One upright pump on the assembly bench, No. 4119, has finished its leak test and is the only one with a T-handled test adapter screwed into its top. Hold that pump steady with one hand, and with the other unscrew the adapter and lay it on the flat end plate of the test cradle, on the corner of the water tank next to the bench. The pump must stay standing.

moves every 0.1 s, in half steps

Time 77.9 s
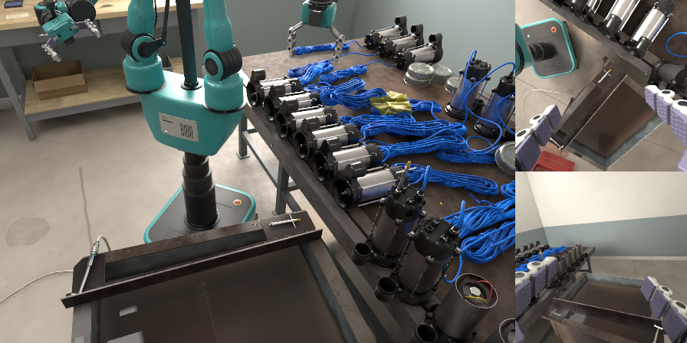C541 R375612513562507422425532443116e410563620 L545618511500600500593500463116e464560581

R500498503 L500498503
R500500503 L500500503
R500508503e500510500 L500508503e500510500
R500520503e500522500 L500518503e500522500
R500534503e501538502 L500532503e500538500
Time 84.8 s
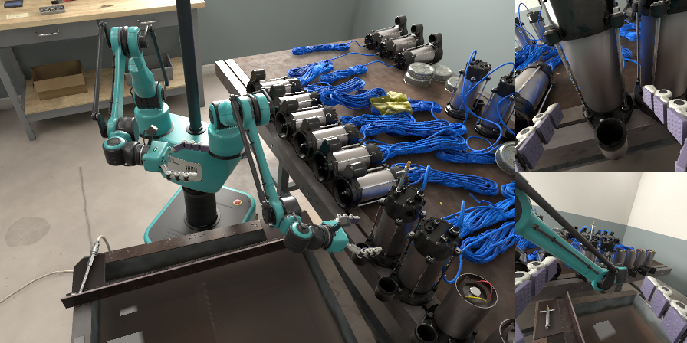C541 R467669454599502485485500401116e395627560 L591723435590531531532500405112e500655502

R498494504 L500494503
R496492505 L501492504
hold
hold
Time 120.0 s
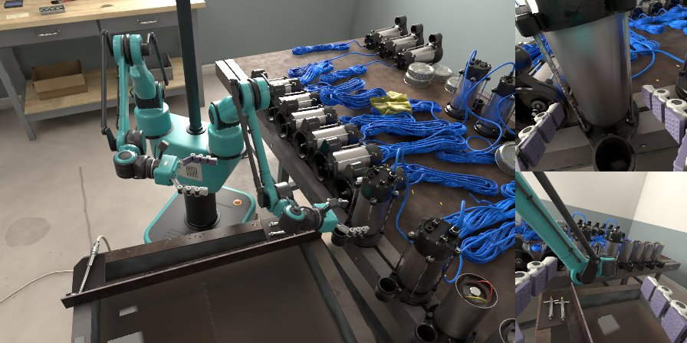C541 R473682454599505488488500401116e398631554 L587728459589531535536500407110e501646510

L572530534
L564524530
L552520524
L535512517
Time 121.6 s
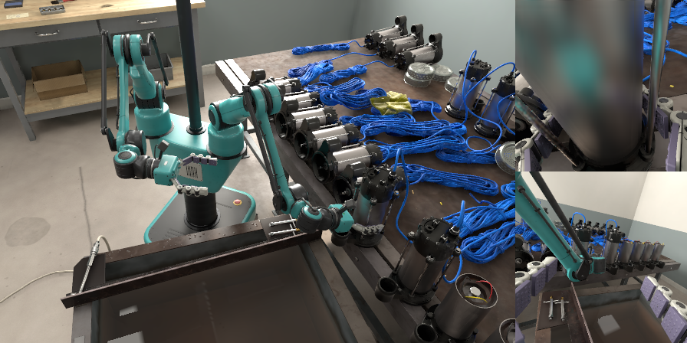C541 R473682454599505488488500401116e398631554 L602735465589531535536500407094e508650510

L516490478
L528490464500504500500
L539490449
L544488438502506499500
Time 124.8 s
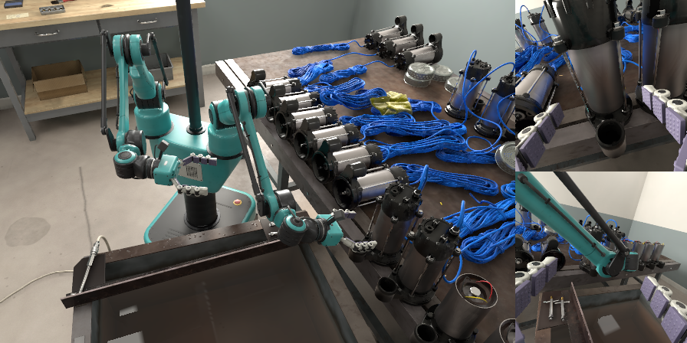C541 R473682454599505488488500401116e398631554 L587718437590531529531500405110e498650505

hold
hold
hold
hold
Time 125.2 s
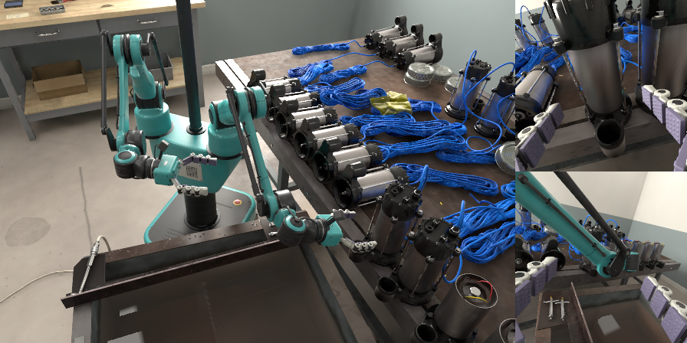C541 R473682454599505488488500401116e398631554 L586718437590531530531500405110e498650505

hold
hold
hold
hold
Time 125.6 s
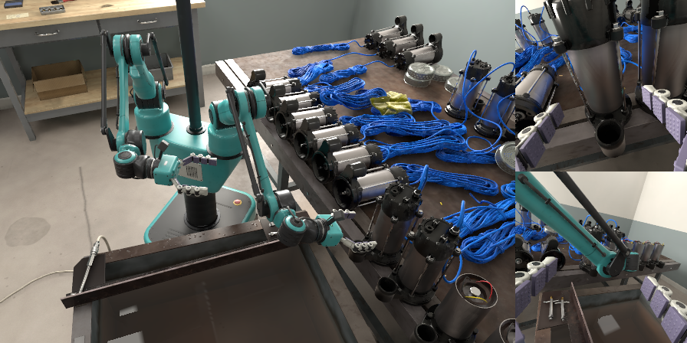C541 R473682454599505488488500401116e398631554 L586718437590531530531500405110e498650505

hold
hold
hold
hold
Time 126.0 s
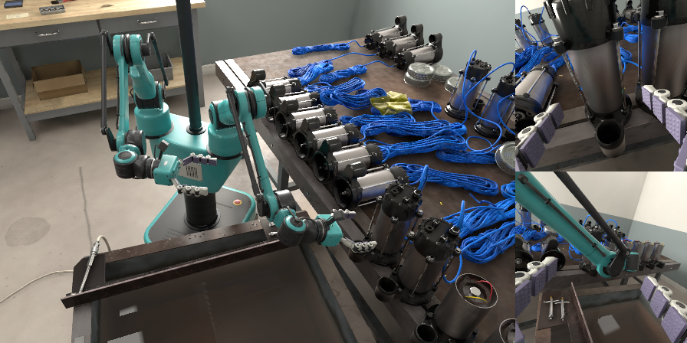C541 R473682454599505488488500401116e398631554 L586718437590531530531500405110e498650505

hold
hold
hold
hold
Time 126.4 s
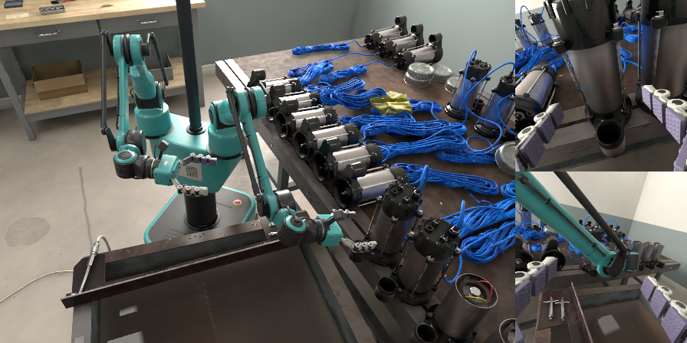C541 R473682454599505488488500401116e398631554 L586718437590531530531500405110e498650505

done
